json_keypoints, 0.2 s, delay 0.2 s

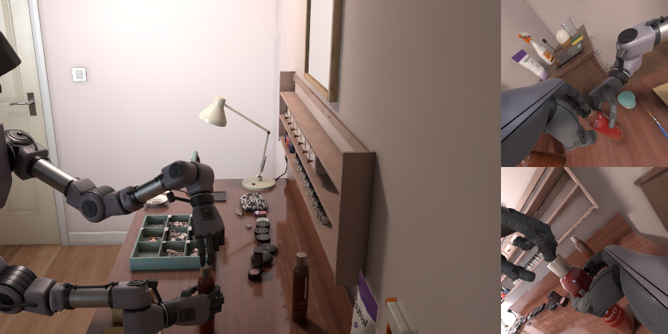R 712 57 138, -2 99 -17, 100 2 0, 39, tips 16 20 124, 23 74 125, 5 74 125, -13 74 121, -33 69 109. L 701 77 225, 2 -2 -100, -51 86 -2, 36, tips 15 -20 124, 23 -72 124, 5 -71 124, -11 -40 66, -27 -38 59. Base. Camera 1096 -1046 882, -22 92 -32, 97 23 0
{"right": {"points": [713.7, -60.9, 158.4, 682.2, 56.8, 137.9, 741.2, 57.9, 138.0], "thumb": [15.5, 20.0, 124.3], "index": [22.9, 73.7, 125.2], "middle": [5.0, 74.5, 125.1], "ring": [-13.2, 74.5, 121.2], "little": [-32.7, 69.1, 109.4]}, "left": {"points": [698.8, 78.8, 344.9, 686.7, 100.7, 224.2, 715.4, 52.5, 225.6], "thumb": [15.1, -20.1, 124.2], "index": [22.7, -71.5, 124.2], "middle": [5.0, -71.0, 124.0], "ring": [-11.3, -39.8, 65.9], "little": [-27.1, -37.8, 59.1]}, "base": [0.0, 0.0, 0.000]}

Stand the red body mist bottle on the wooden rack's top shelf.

{"right": {"points": [712.0, -61.7, 158.3, 688.0, 56.1, 137.8, 732.2, 56.9, 137.9], "thumb": [17.3, 44.3, 117.6], "index": [21.9, 60.0, 122.5], "middle": [5.0, 67.7, 123.3], "ring": [-13.3, 71.1, 120.5], "little": [-33.1, 69.6, 109.4]}, "left": {"points": [707.0, 63.3, 350.7, 691.3, 89.7, 230.9, 722.3, 38.0, 230.6], "thumb": [15.1, -19.8, 124.0], "index": [22.7, -74.8, 125.6], "middle": [5.0, -75.2, 125.9], "ring": [-11.3, -39.8, 66.0], "little": [-27.1, -37.7, 59.2]}, "base": [0.1, 0.2, 0.000]}
